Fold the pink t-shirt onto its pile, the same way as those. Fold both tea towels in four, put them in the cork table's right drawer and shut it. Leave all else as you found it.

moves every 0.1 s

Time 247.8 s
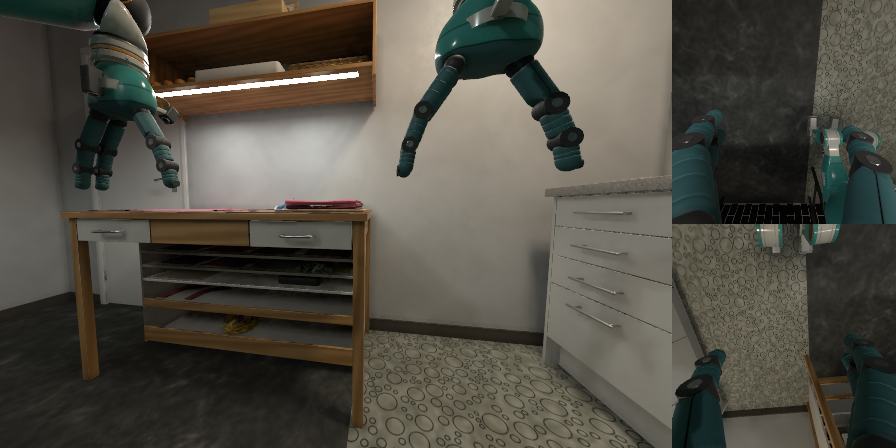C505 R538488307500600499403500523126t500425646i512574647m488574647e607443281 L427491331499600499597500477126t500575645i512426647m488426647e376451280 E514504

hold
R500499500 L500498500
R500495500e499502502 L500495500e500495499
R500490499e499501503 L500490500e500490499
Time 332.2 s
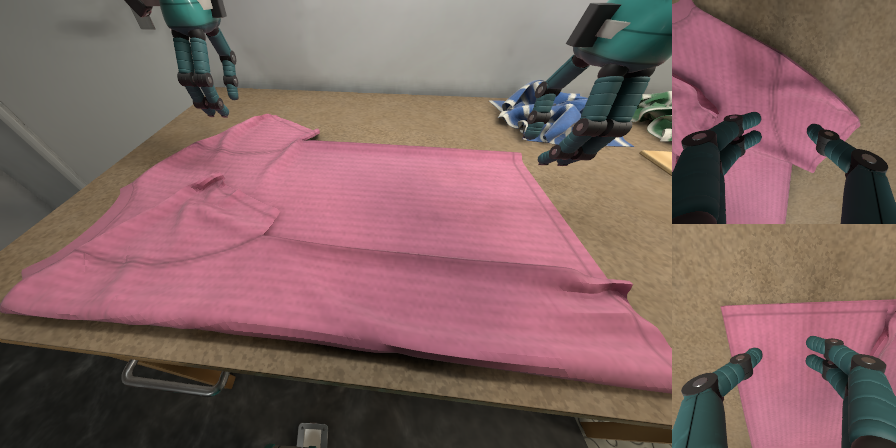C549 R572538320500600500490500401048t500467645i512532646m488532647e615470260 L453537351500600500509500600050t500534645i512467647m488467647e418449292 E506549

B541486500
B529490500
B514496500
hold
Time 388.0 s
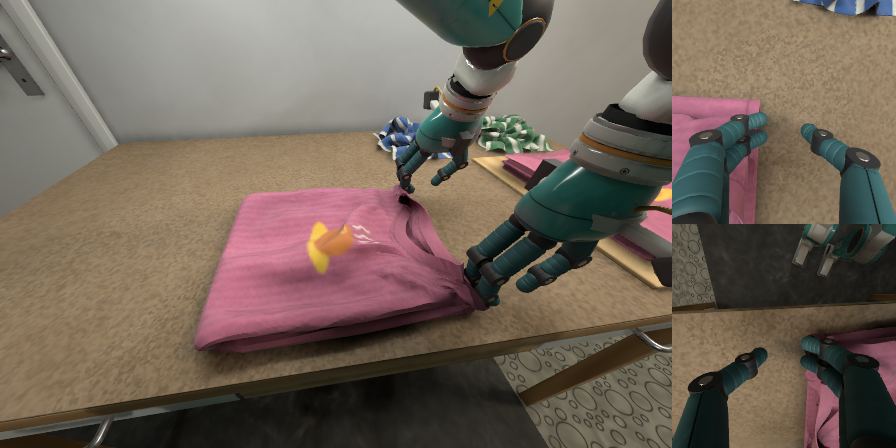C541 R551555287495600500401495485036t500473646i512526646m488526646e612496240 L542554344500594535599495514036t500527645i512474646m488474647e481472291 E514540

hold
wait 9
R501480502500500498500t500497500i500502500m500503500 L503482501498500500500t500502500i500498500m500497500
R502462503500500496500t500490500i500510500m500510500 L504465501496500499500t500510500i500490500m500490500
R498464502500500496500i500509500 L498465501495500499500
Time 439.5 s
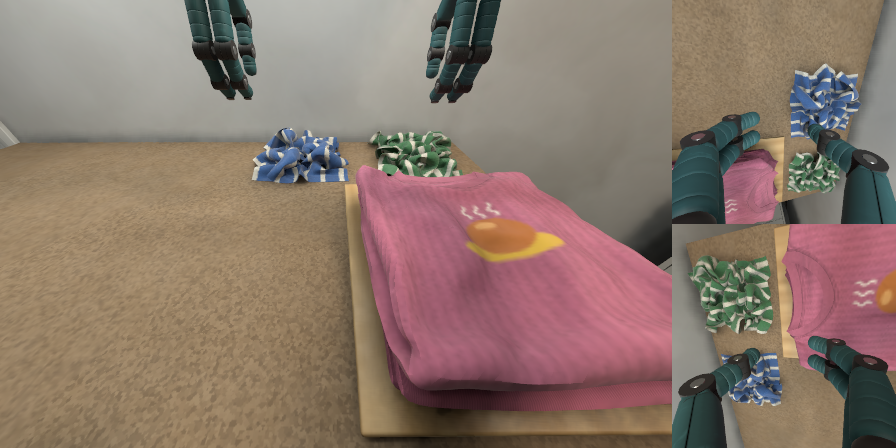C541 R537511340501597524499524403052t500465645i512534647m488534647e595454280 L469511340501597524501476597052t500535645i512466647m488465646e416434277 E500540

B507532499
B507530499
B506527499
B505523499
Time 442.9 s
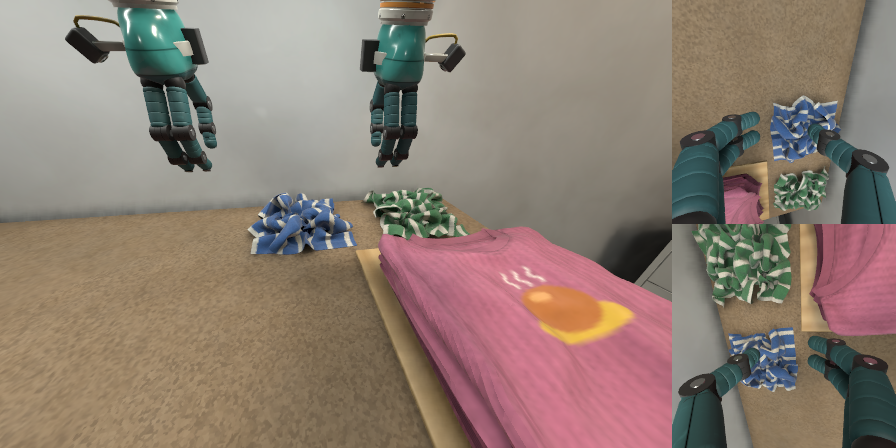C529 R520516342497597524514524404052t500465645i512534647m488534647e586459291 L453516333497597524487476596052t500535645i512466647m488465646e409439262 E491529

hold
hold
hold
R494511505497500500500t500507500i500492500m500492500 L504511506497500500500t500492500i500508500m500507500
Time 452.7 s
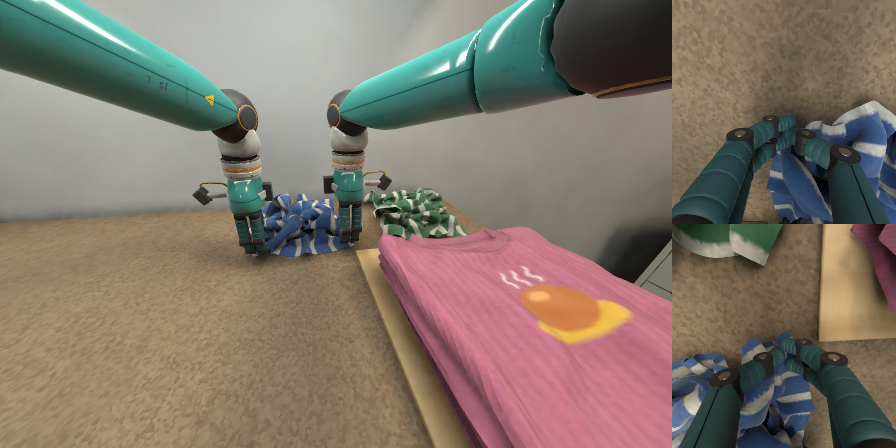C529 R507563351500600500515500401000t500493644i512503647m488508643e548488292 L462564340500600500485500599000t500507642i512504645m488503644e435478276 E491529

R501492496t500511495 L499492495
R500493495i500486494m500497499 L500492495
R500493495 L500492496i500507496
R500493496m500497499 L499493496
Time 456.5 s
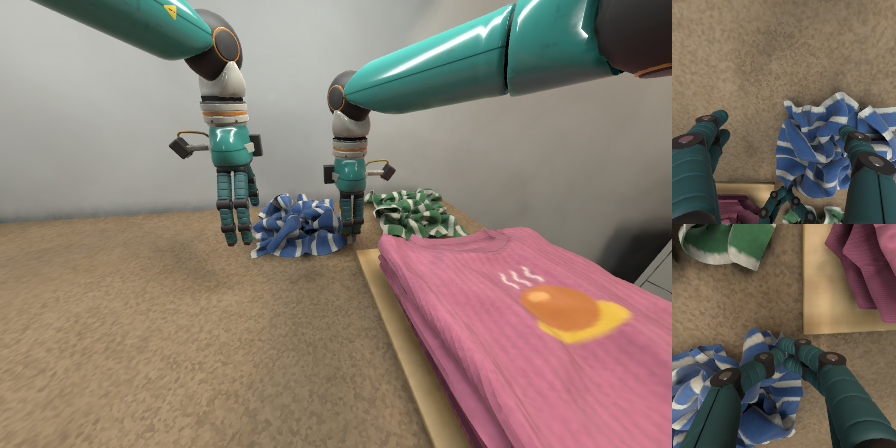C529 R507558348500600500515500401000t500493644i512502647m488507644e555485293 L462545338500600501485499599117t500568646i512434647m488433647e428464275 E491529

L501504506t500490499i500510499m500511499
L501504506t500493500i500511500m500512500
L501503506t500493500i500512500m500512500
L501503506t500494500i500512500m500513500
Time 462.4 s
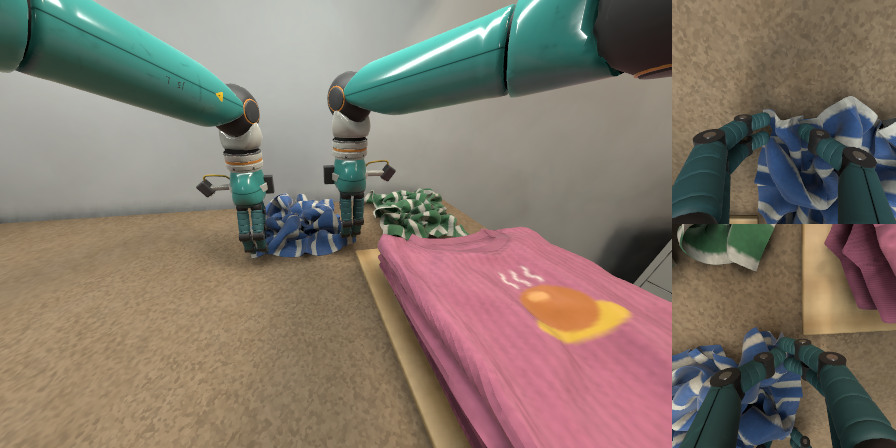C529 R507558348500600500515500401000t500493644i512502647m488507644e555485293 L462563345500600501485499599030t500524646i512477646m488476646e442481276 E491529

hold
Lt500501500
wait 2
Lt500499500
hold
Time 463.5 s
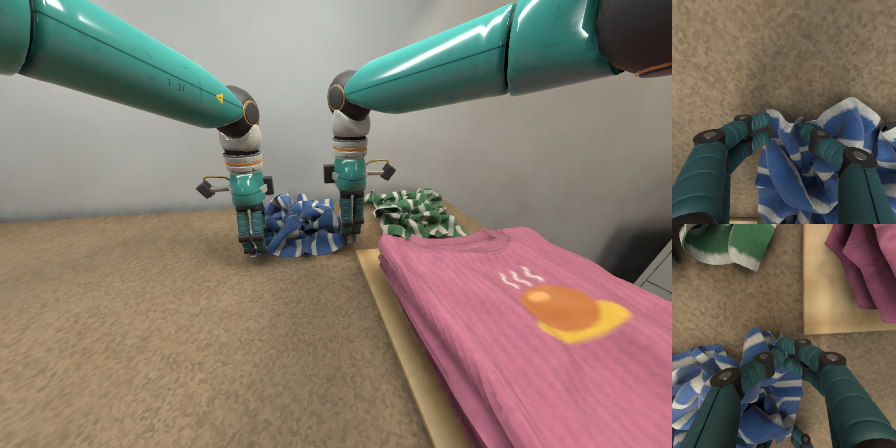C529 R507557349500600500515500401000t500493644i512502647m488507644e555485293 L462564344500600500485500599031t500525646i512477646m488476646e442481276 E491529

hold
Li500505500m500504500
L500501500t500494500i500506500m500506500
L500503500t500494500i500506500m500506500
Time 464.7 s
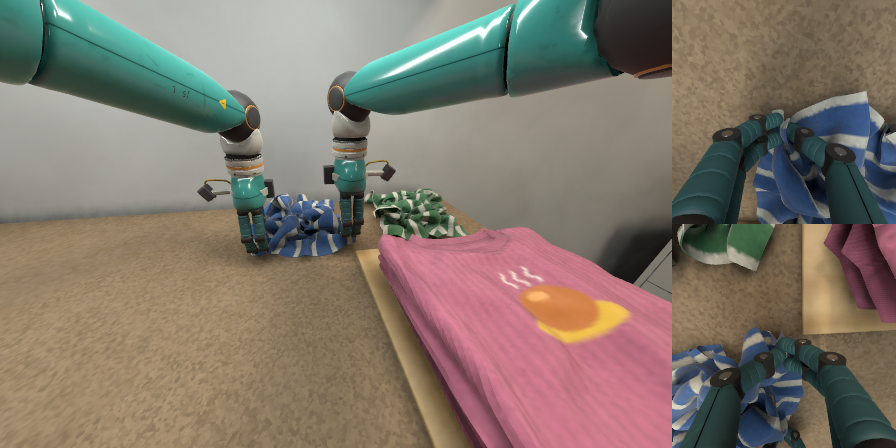C529 R507558348500600500515500401000t500493644i512502647m488507644e555485293 L462565344500600500485500599000t500508647i512490648m488493647e443483276 E491529

L500504500500500500500t500499499m500505500
Lm500504499
L500503500t500492497i500506498m500505498
Lt500486494i500510496m500509496
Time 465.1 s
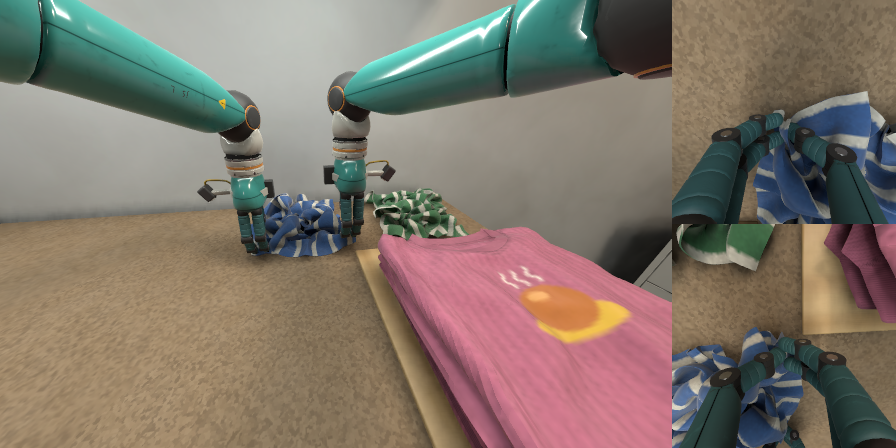C529 R507558348500600500515500401000t500493644i512502647m488507644e555485293 L462565344500600500485500599000t500509646i512491647m488494647e443483276 E491529

Lt500482491i500512494m500512494
hold
L500502500
hold
L500503500
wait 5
L500504500
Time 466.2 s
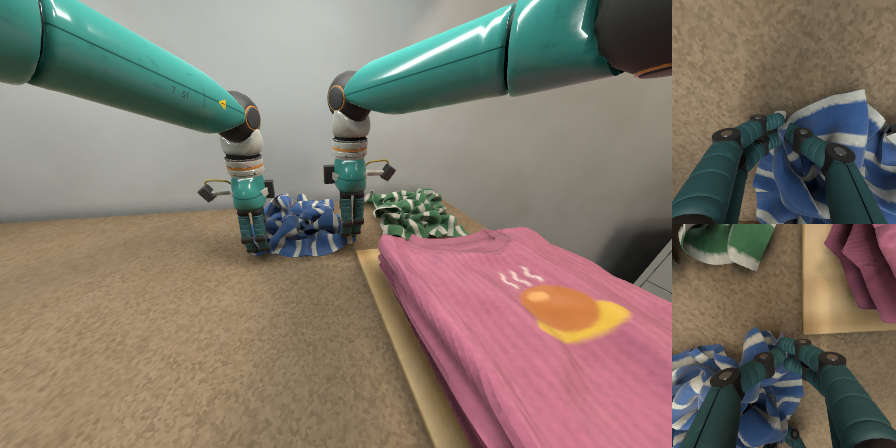C529 R507558349500600500515500401000t500493644i512502647m488507644e555485293 L462565344500600500485500599000t500507645i512492646m488494647e443483276 E491529

hold
L500503500
hold
hold
R499494501501500500500 L499495497
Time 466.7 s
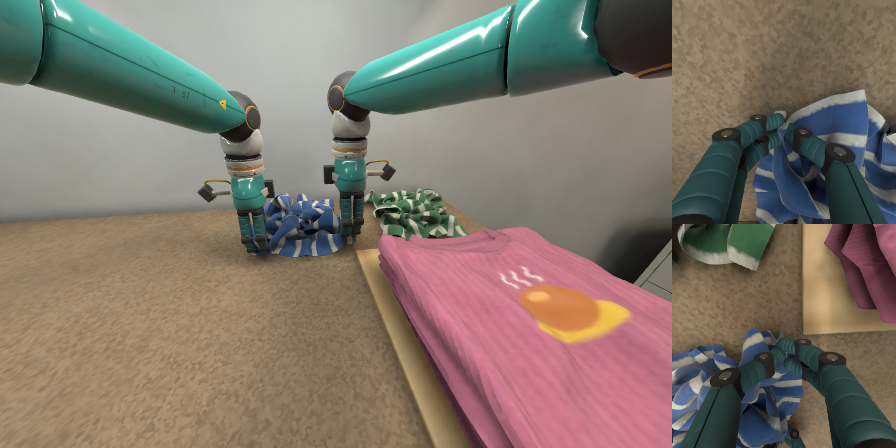C529 R507557348500600500515500401000t500493644i512502647m488507644e555485293 L462565344500600500485500599000t500507645i512492646m488494646e443483276 E491529

R499488501 L497487495
R499486500 L495481494i500511496
R499489498 L496482492
R499491497 L496484491
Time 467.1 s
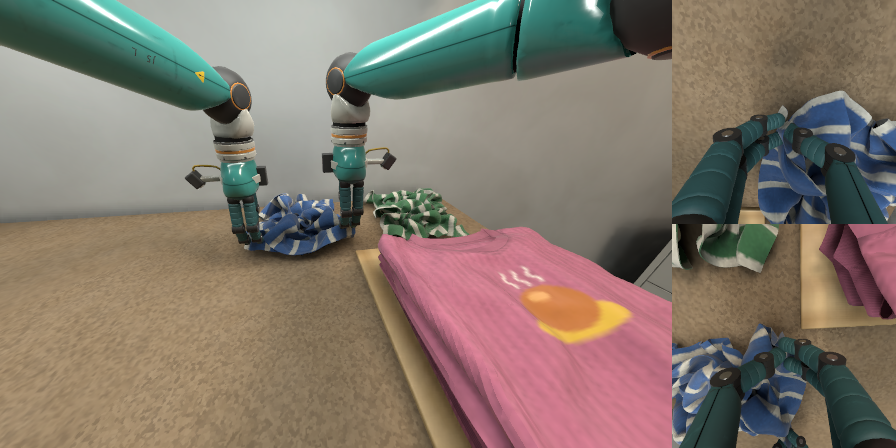C529 R507552348500600501515501401000t500493644i512502647m488507644e557482294 L460557341500600500485500599000t500507645i512493646m488494646e434475276 E491529

R498492497 L495485491
R498491496 L494485491
R499490494 L493486491
R499489492 L492486490
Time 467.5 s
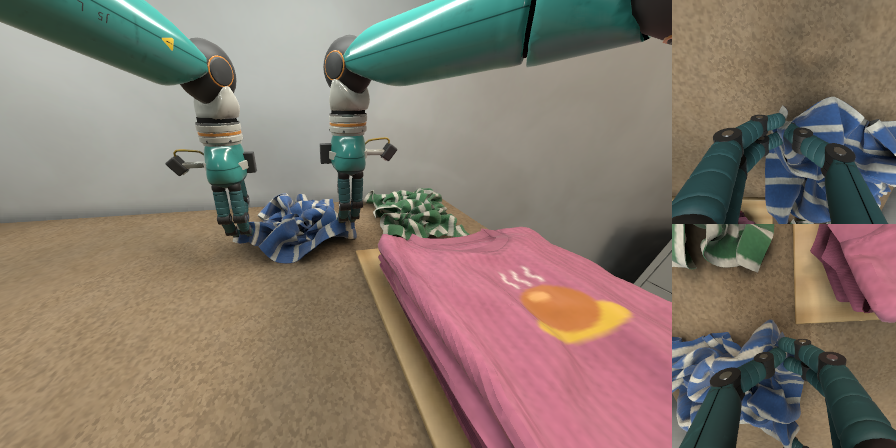C529 R506548346500600501515501401000t500493644i512502647m488507644e559480294 L458551337500600500485500599000t500507645i512493646m488494646e426468275 E491529

R498489491 L491487489
R498489490 L490487489
R498489489 L490487489
R498489489 L490488488
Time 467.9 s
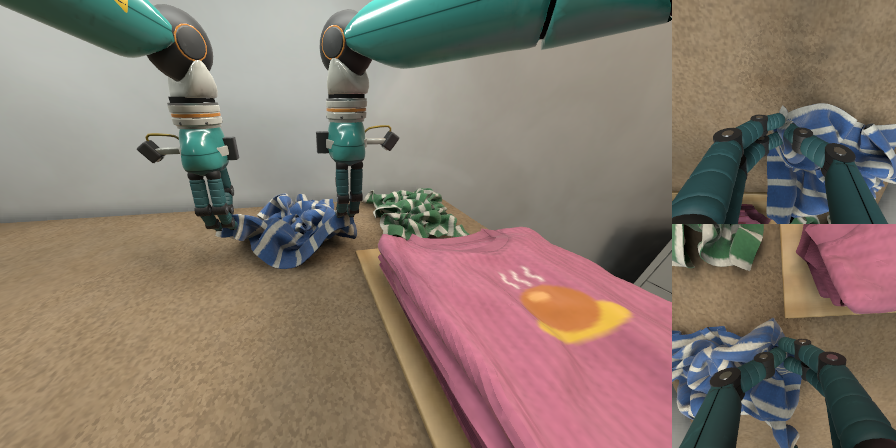C529 R505542341500600501515501401000t500493644i512502647m488507644e563478295 L453545332500600500485500599000t500507645i512493646m488494646e418462272 E491529

R498488488 L490488488
R498488488 L490487489
R499487488 L490487489
R499488488 L491487488
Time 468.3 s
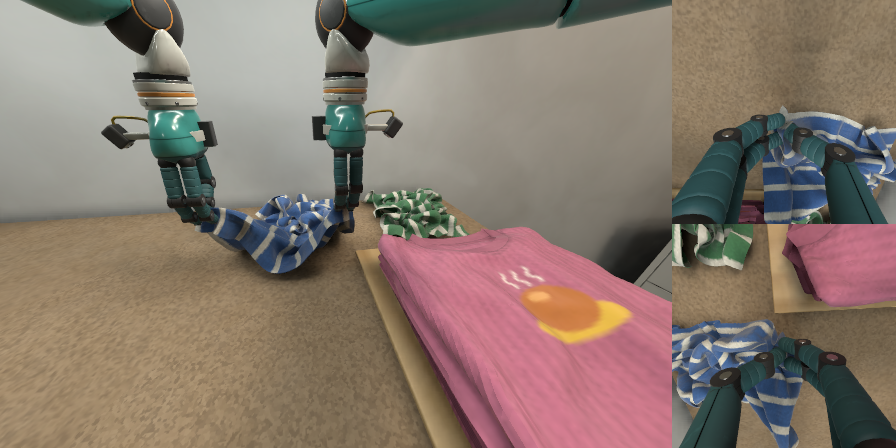C529 R504537336500600501515501401000t500493644i512502647m488507644e566475295 L449539327500600500485500599000t500507645i512493646m488494646e411456268 E491529

R499487489e507490500 L492487488
R498487490 L493486489
R498487490 L493486490
R498487490 L493486490
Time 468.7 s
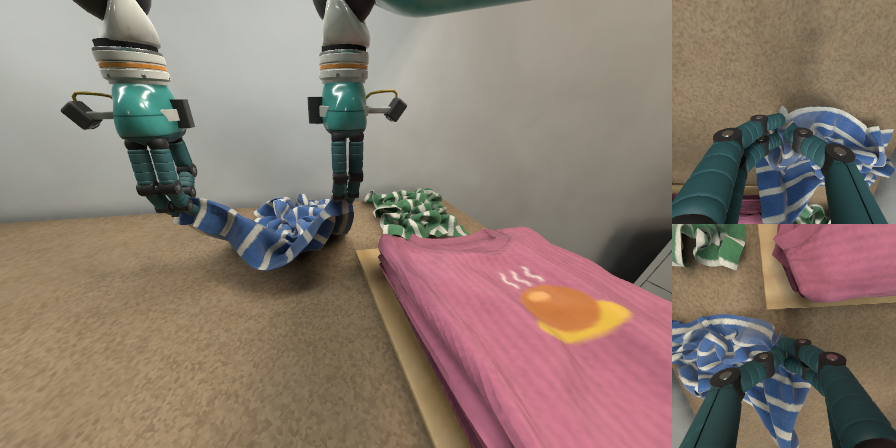C529 R504531331500600501515501401000t500493644i512502647m488507644e569471295 L446533322500600500485500599000t500507645i512493646m488494646e406451265 E491529

R498486490 L493486489
R498485490 L493485489
R499485490 L494485489
R499485490 L494485490
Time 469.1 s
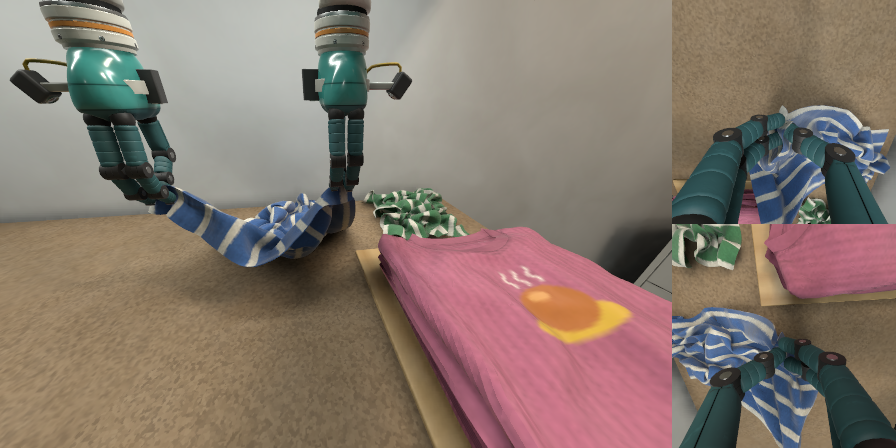C529 R503524327500600501515501401000t500493644i512502647m488507644e570468295 L443526317500600500485500599000t500507645i512493646m488494646e401447260 E491529

R499485490 L494485490
R498485490 L495485489
R498484490 L495485489
R499484490 L494485489
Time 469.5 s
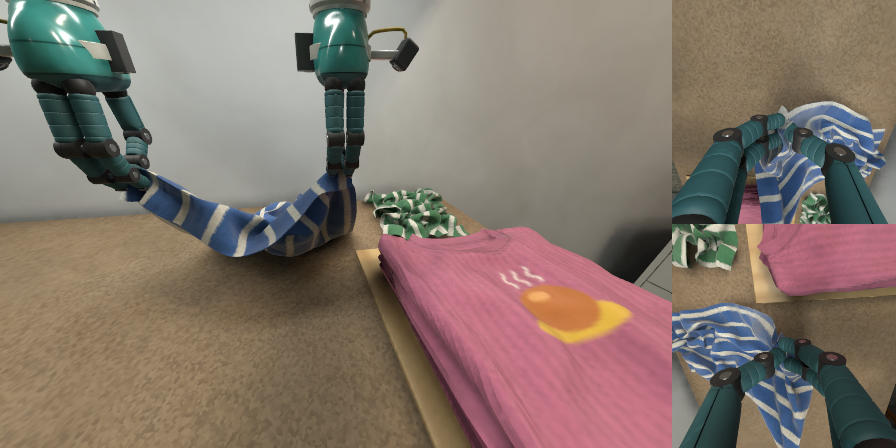C529 R502517322500600501515501401000t500493644i512502647m488507644e571465295 L440519313500600500485500599000t500507645i512493646m488494646e397443256 E491529

R499485491 L495485490e494488490
R499491495 L497491494
hold
hold
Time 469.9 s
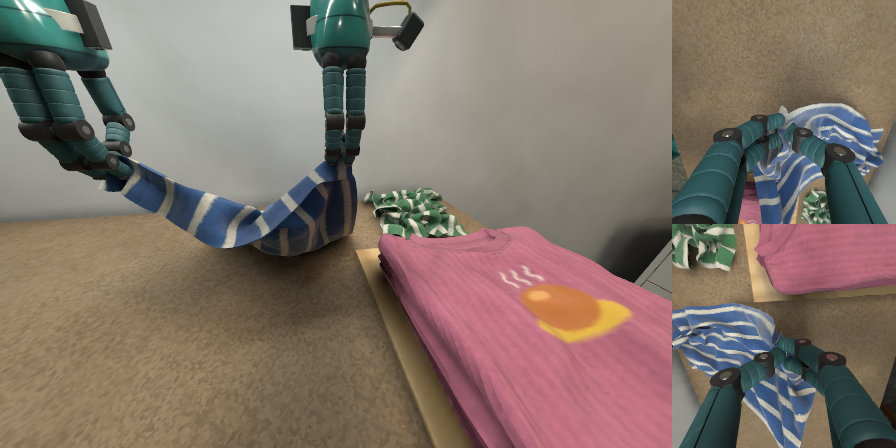C529 R502514320501600500515500401000t500493644i512502647m488507644e572462295 L439516310500600500485500599000t500507645i512493646m488494646e395439253 E491529

R500500500
hold
hold
R500500501 L500500500
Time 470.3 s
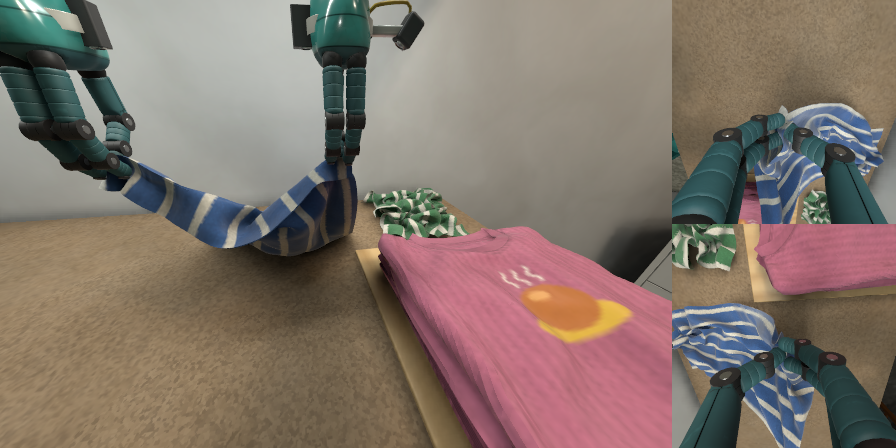C529 R502514320500600500515500401000t500493644i512502647m488507644e572462295 L439516310500600500485500599000t500507645i512493646m488494646e395439253 E491529

R500499502 L500499501
hold
hold
hold
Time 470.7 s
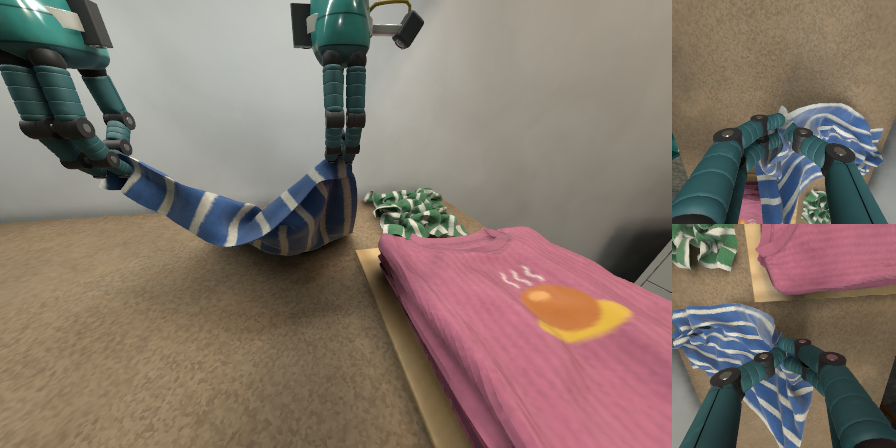C529 R502514321500600500515500401000t500493644i512502647m488507644e572462295 L439516311500600500485500599000t500507645i512493646m488494646e396439253 E491529

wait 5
R501498499 L499497499
R503495498500500501500 L497493498
R504494498e506494498 L496491497
R504495498 L497491497
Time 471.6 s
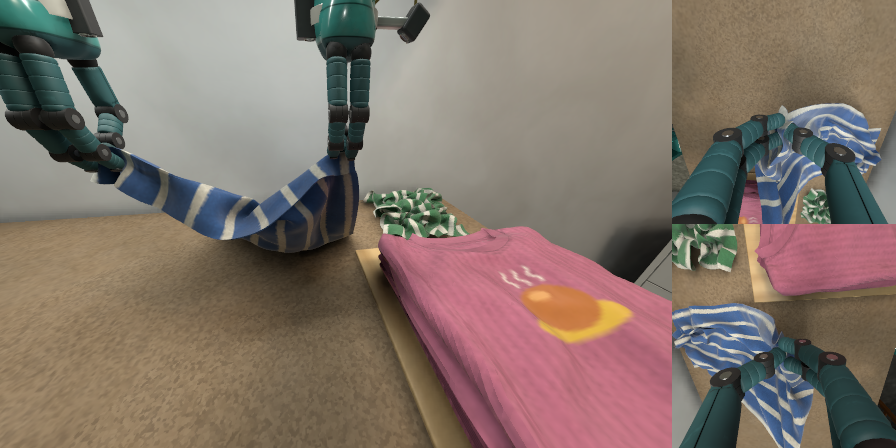C529 R503512320500600501515501401000t500493644i512502647m488507644e573461295 L438513310500600500485500599000t500507645i512493646m488494646e395438252 E491529

R504495498 L497491498
R504496498 L496493498
R502497499
hold
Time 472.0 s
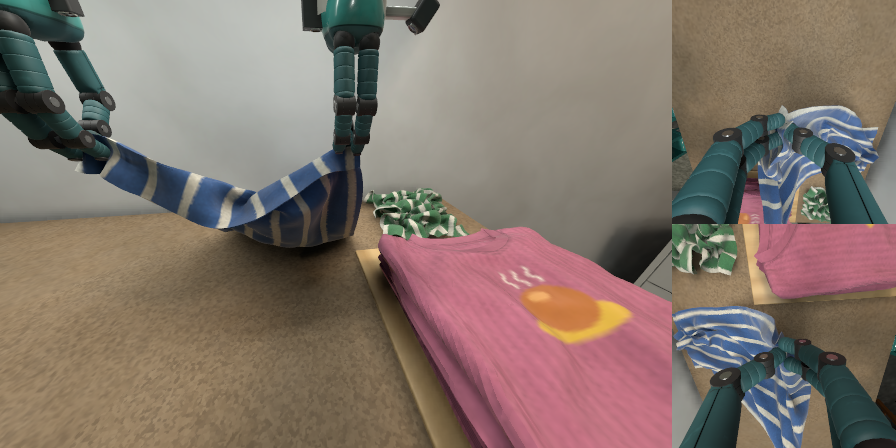C529 R505510319500600500515501401000t500493644i512502647m488507644e575460294 L437511309500600500485500599000t500507645i512493646m488494646e394437250 E491529

L500500500
hold
hold
E501499
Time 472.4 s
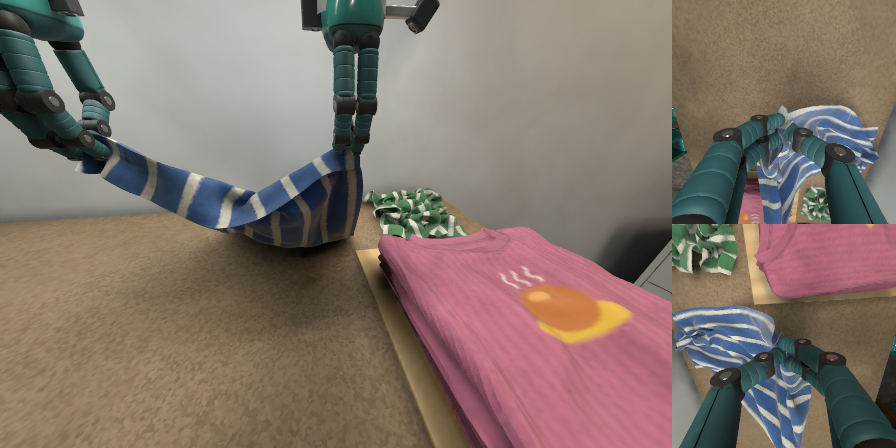C529 R505510319500600500515500401000t500493644i512502647m488507644e575460294 L437511309500600500485500599000t500507645i512493646m488494646e394437250 E491529

E509488
E524468
E535453
E533457
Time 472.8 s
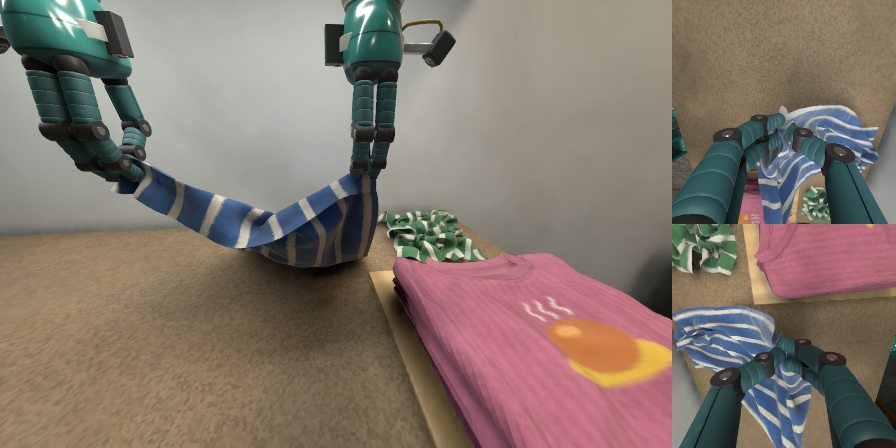C525 R510512319500600500510500400000t500493644i512502647m488507644e578462290 L442512312500600500490500600000t500507645i512493646m488494646e395439256 E495524

hold
hold
hold
hold
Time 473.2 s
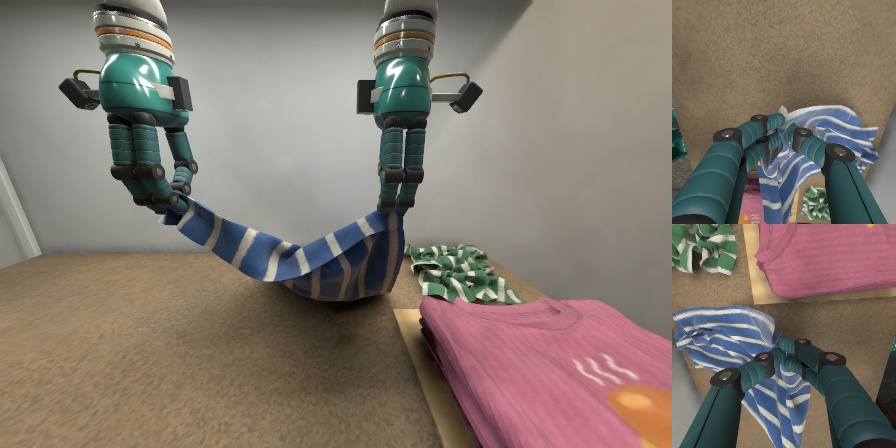C518 R519515317500600500500500400000t500493644i512502647m488507644e584465282 L450515317500600500500500600000t500507645i512493646m488494646e399442265 E500517

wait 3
B498501500
B491506500
R500499499 B482512500
B473519500
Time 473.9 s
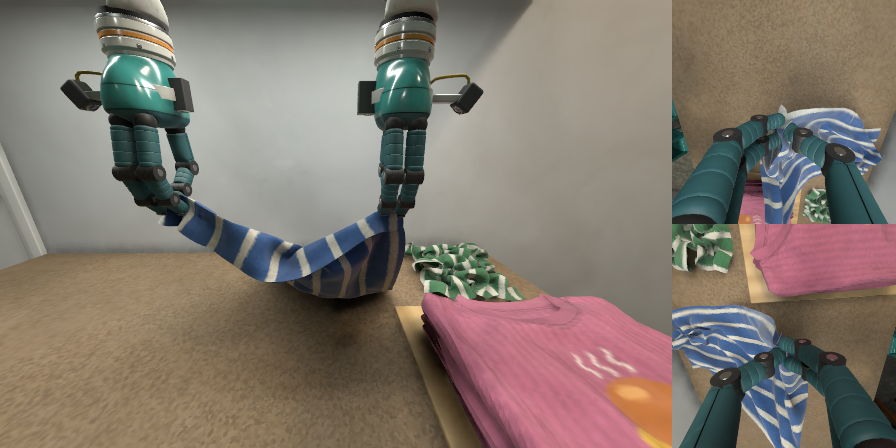C518 R519515317499600500500500400000t500493644i512502647m488507644e583465281 L450515317500600499500501600000t500507645i512493646m488494646e398442265 E500517

L497498496501500499500 B465524500
B459528500
B455531500
B452534500
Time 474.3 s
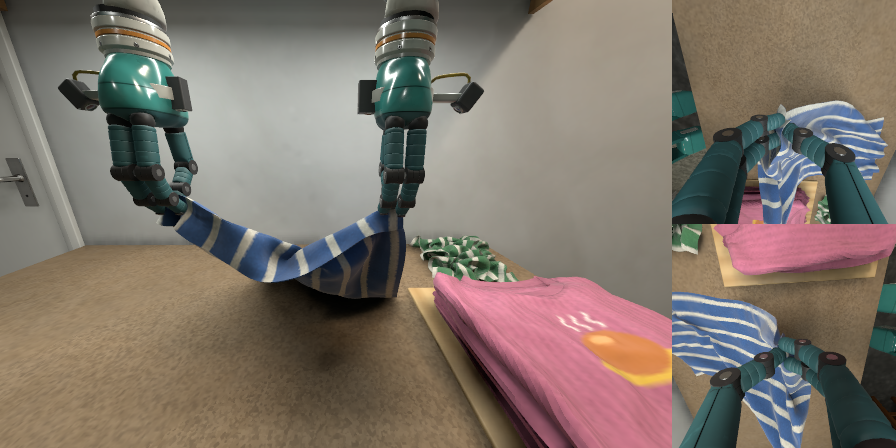C518 R519515317500600500500500400000t500493644i512502647m488507644e584465282 L450515317500600500500500600000t500507645i512493646m488494646e398442265 E500517

B450534499
B451534499
B454532500
B458529500
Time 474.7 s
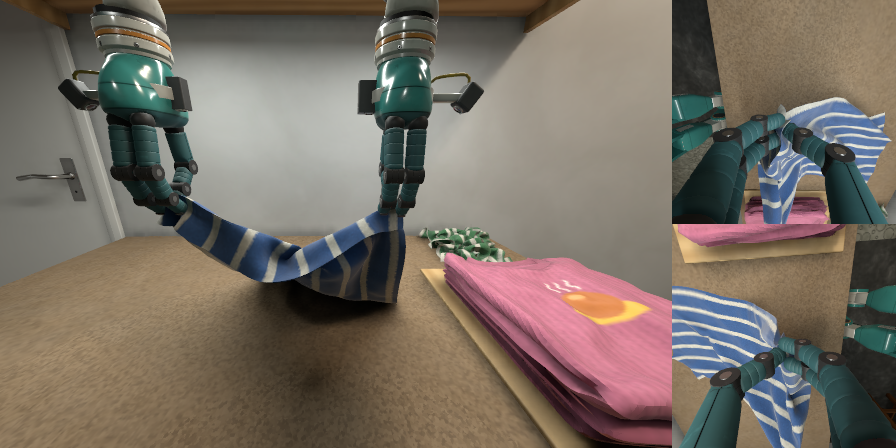C518 R519515317500600501500501400000t500493644i512502647m488507644e584465282 L450515317501600500500500600000t500507645i512493646m488494646e398442266 E500517

L501501502 B464525500
B471520500
B479514500
B488508500
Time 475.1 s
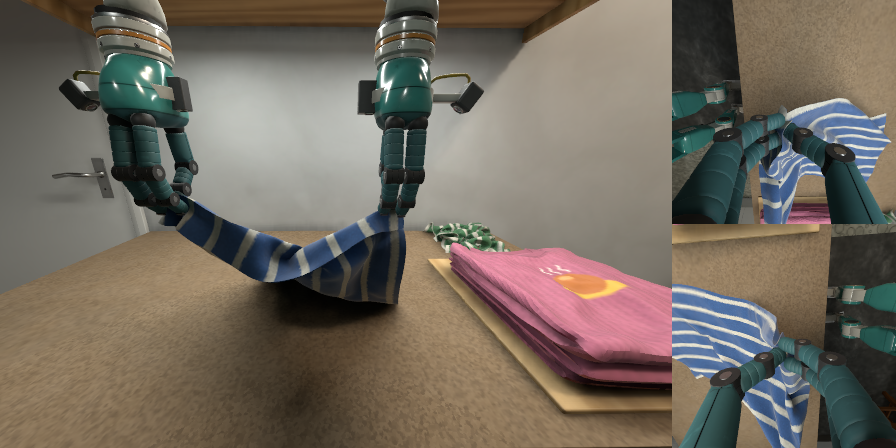C518 R519515317500600501500501400000t500493644i512502647m488507644e584465282 L450515317501600501500499600000t500507645i512493646m488494646e399442266 E500517

hold
hold
hold
hold
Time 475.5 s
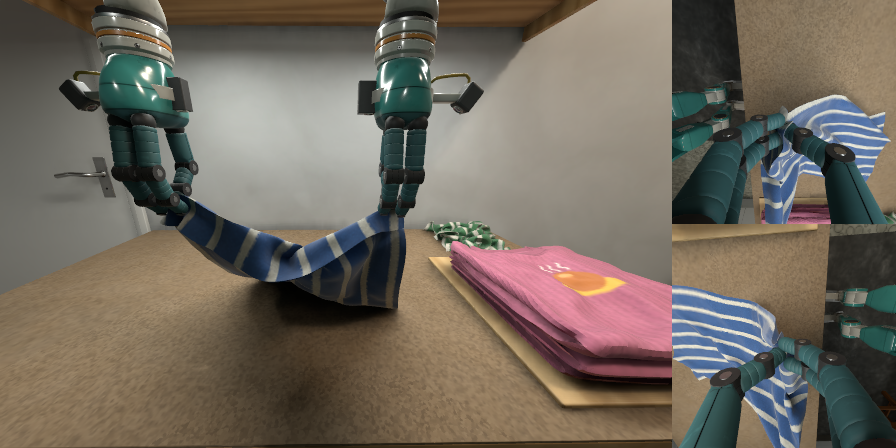C518 R519515317500600500500500400000t500493644i512502647m488507644e584465282 L450515317500600500500500600000t500507645i512493646m488494646e398442265 E500517

hold
hold
hold
hold
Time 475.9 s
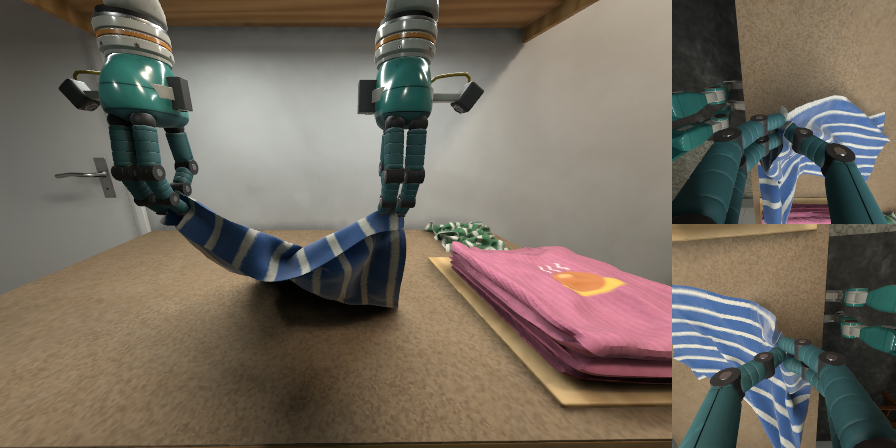C518 R519515317500600501500501400000t500493644i512502647m488507644e584465282 L450515317500600500500500600000t500507645i512493646m488494646e398442265 E500517

hold
hold
hold
hold
hold
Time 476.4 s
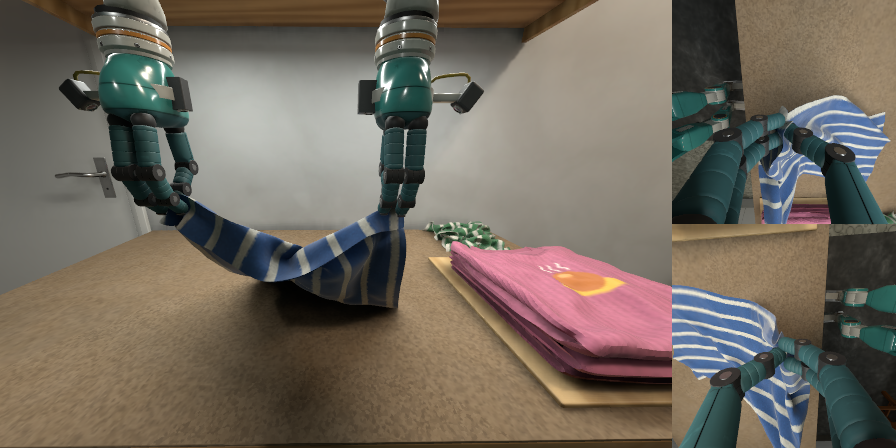C518 R519515317500600500500500400000t500493644i512502647m488507644e584465282 L450515317500600500500500600000t500507645i512493646m488494646e398442265 E500517

hold
hold
R504485498502500500500 L503485498502500500500
R507473497 L506473496
R508470496502500500500 L508470495502500500500
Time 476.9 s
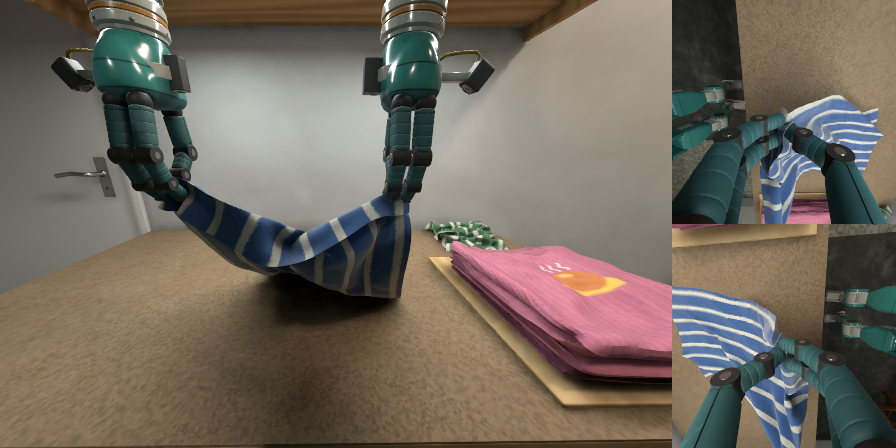C518 R520509317500600503500503400000t500493644i512502647m488507644e586462281 L451509317500600502500498600000t500507645i512493646m488494646e398439264 E500517

R508475496502500500500 L508475496502500500500
R508475497 L507475497502500500500
R508475497501500500500 L506474497502500500500
R507474497502500500500 L507474497
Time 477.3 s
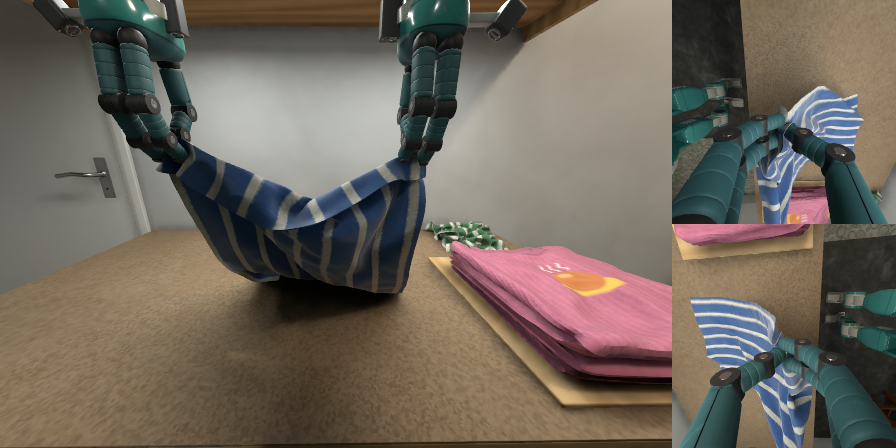C518 R524498315499600505500505400000t500493644i512502647m488507644e588456279 L455498315500600506500494600000t500507645i512493646m488494646e399435262 E500517

R507474497502500499500e504483494 L507474497502500500500
R507474497502500499500e504478492 L507474497
R507474497e505477491 L506474497502500500500
R507475497501500500500e504481492 L506474497502500500500
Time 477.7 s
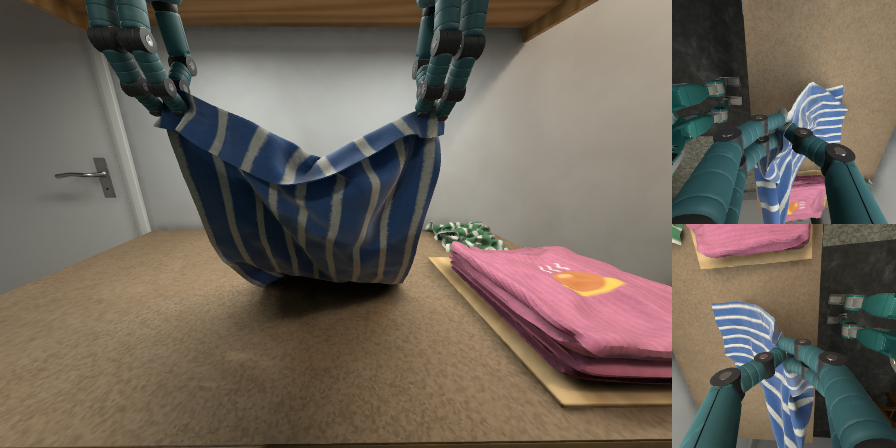C518 R527486314500600508501508400000t500493644i512502647m488507644e590447276 L458486314500600508500492600000t500507645i512493646m488494646e401430260 E500517

R507475498502500500500e503485493 L506474497502500500500
R506473498503500500500e503481491 L507473497502500500500
R506474497503500500500e503479489 L506475497502500501500
R506474497503500500500e503482490 L506475497503500500500
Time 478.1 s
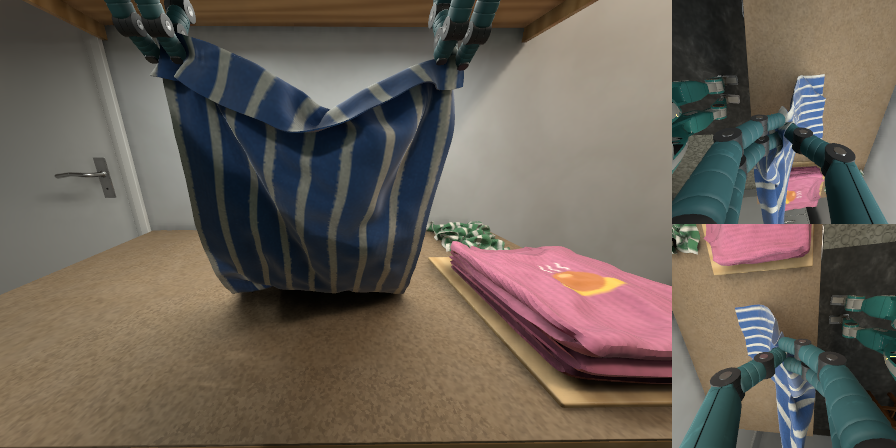C518 R530475313500599512501512401000t500493644i512502647m488507644e592440272 L460475313500599511500489599000t500507645i512493646m488494646e404426259 E500517

R507473497504501500500e503484491 L506473497504500500500
R506475497504500500500e503484490 L505475497504500500500
R506474498504500500500e502481488 L506474497504500500500
R506472497504500500500e501482488 L506473497505500500500
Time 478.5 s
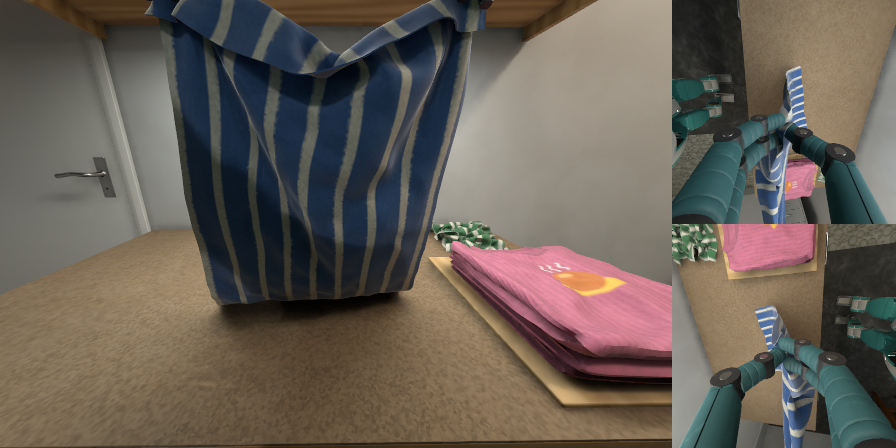C518 R532463312500598518500518402000t500493644i512502647m488507644e593432267 L463463312500598518500482598000t500507645i512493646m488494646e406421256 E500517

R506475497504500500500e500487491 L505475498504500500500
R506474498504500500500e500485489 L505474498504500500500
R505474498504500500500e500482487 L505474497504500500500
R505474498504500500500e499485489 L505474497504500500500
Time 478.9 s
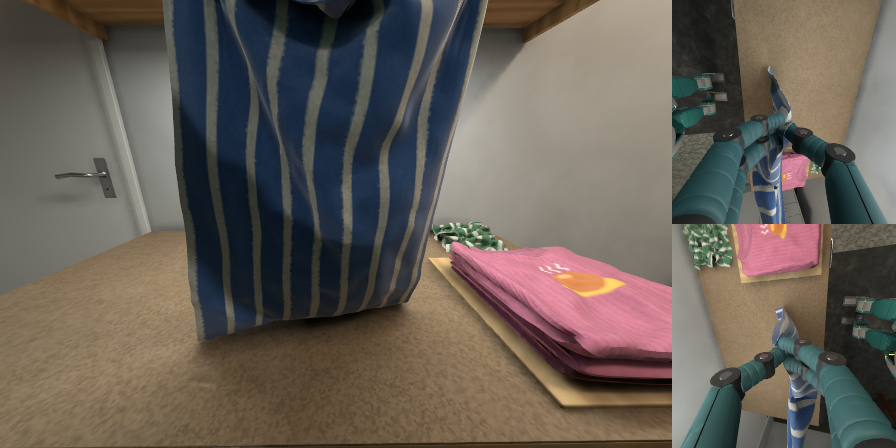C518 R535452311500597524500524403000t500494644i512502647m488507644e593425262 L465452311500597524500476597000t500507645i512493646m488494646e409417254 E500517

R505473497504500500500e498488491 L505473498504500500500
R505473498504500500500e498486489 L505473498504500500500
R505477498504500499500e498485488 L504477498504500500500
R503485499e499491492 L503485498
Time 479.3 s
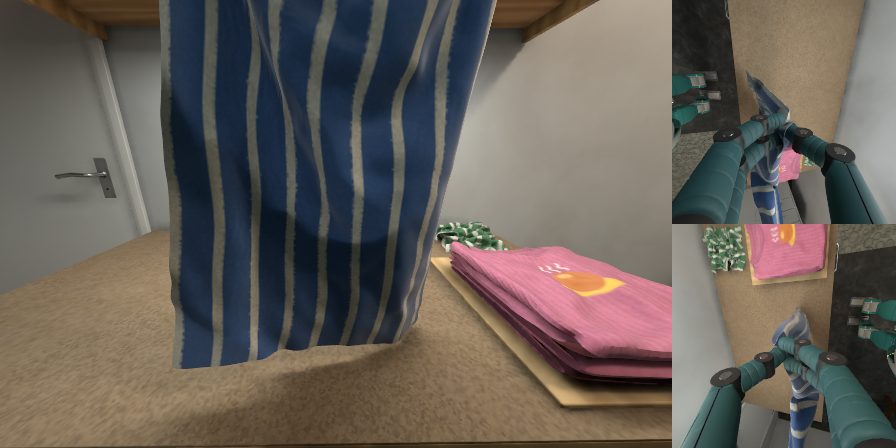C518 R537440311500595530500530405000t500494644i512502647m488507644e592419257 L467440310500596530500470596000t500507645i512493646m488494646e412413252 E500517

R501494499501500500500e500497497
Re500499499
hold
hold
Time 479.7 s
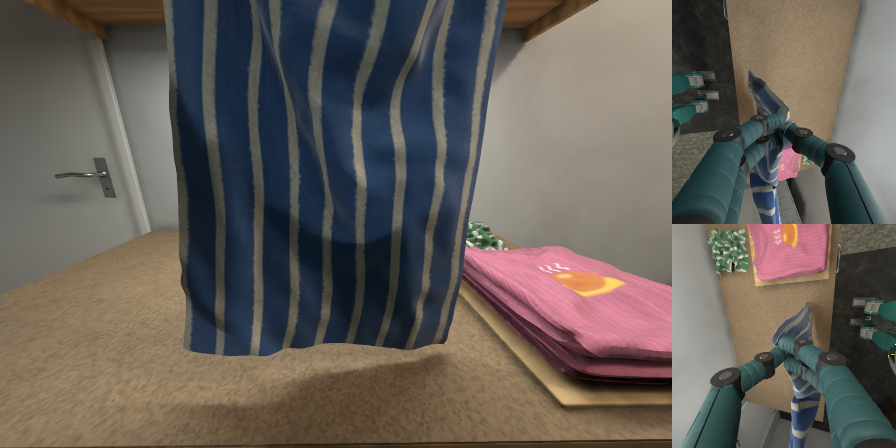C518 R537439310500595531500531405000t500494644i512502647m488507644e592418256 L468439310500595530500470595000t500507645i512493646m488494646e413412251 E500517

hold
R499500501 L500500501
R499500503 L499499503
hold
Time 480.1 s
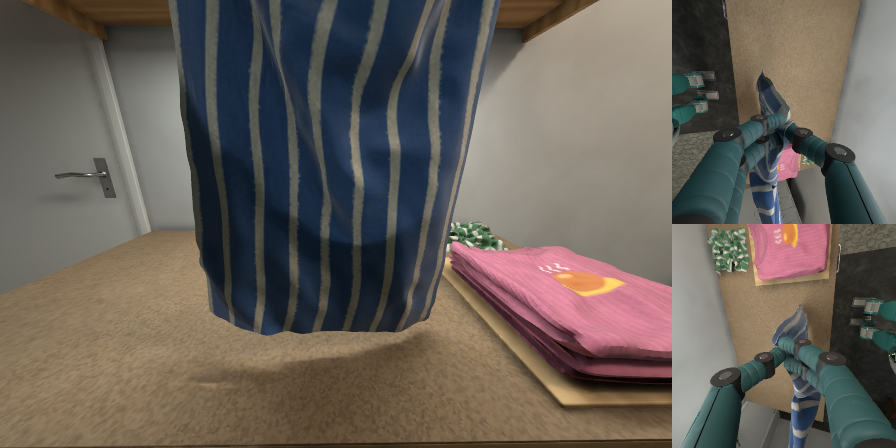C518 R537439311500595531501531405000t500494644i512502647m488507644e592418257 L468439310500595530500470595000t500507645i512493646m488494646e413412252 E500517

L500500501
hold
hold
hold
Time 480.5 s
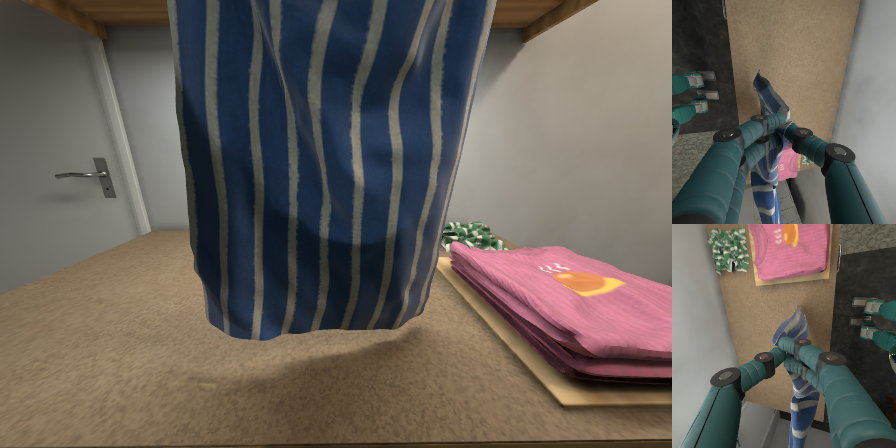C518 R537439311500595531500531405000t500494644i512502647m488507644e592418257 L467439311500595530500470595000t500507645i512493646m488494646e413412252 E500517

hold
hold
hold
hold
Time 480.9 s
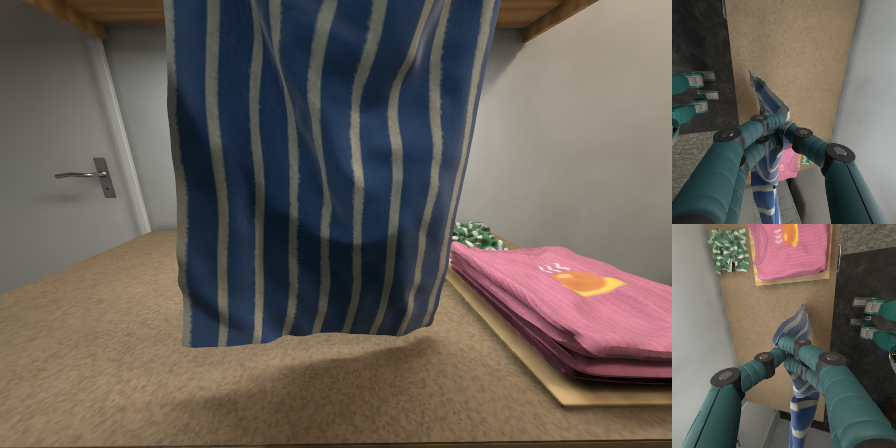C518 R537439311500595531500531405000t500494644i512502647m488507644e592418257 L467439311500595530500470595000t500507645i512493646m488494646e413412252 E500517

hold
hold
hold
hold
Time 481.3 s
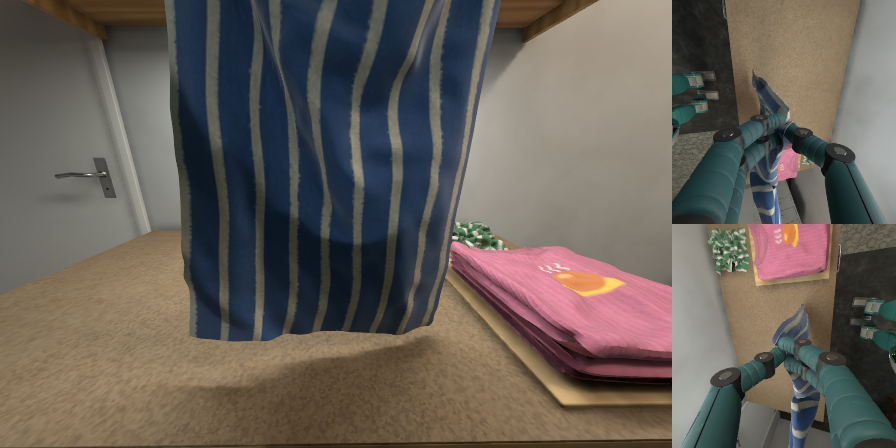C518 R537439311500595531500531405000t500494644i512502647m488507644e592418257 L467439311500595530500470595000t500507645i512493646m488494646e413412252 E500517

hold
hold
hold
hold
